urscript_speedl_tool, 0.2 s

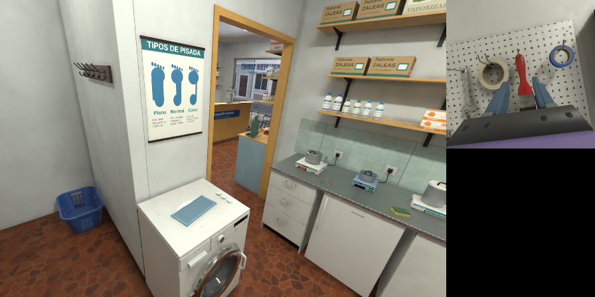R 3092 138 -532, 65 -39 -65, -71 -1 -70, 48. Base. Camera 857, 3 36 93, 100 -7 0

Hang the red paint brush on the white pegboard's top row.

speedl(in_tool([0.065, 0.005, -0.177, 0.02, -0.61, 0.02]), a=5)
rq_move(125)
set_base([0.000, 0.000, 0.00])
